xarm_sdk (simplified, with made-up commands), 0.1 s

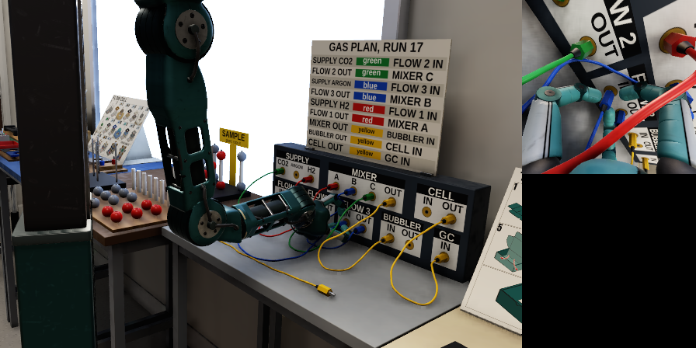R 550 240 46, 91 32 -25, 41 -70 58, 28, tips 0 -21 136, 22 13 138, -18 10 136. Base. Camera -50 -882 456, 31 93 -22, 95 -31 3
arm.set_servo_cartesian([549.6, 240.5, 46.5, 113.5, -50.8, 90.9])
arm.set_gripper_position(161)
arm.move_thumb(0.0, -21.0, 136.2)
arm.move_index(22.0, 12.7, 137.7)
arm.move_middle(-17.9, 10.3, 136.0)
base.move(0.0, 0.0, 0.0)

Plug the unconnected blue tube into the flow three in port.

arm.set_servo_cartesian([548.1, 239.9, 44.0, 102.5, -52.8, 101.1])
arm.set_gripper_position(157)
arm.move_thumb(0.0, -19.9, 136.2)
arm.move_index(21.5, 12.4, 138.1)
arm.move_middle(-18.3, 11.3, 136.2)
base.move(0.2, 0.0, 0.0)
